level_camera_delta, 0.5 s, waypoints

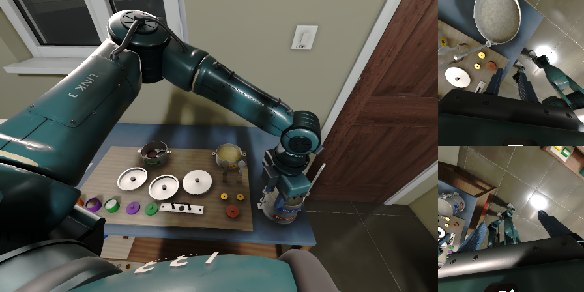R 448 234 0, -1 100 0, 62 1 -78, 110. L 143 401 242, 0 100 1, 25 1 -97, 36. Base. Head 23 43. Camera 613, 0 68 73, 100 0 0

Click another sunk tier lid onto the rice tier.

R500500500 L337501565500432500500 B500500500 E499500
